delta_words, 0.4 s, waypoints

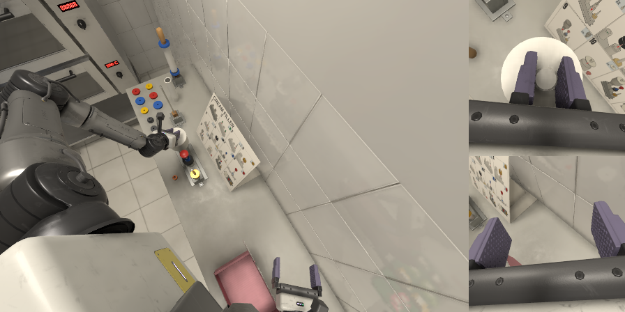R 174 615 -101, 16 35 92, 98 0 -18, 94. L -280 779 415, 23 70 68, 95 0 -32, 24. Base. Head 45 69. Camera 1010, 0 93 36, 100 0 0

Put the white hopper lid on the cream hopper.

R up 1 L tipaway 0 open 15 B500500500 E499500
